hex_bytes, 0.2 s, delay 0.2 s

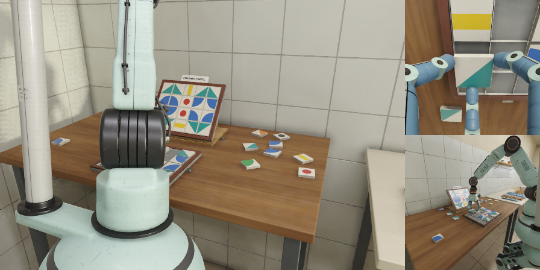R -210 418 1029, 0 100 0, -81 0 -59, 51, tips 0 -32 147, 32 18 147, -27 15 146. Base. Camera 471, 0 37 93, 100 1 0

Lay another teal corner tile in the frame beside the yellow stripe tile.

8047E8833800800800BF1800800800800800800800800800800800800
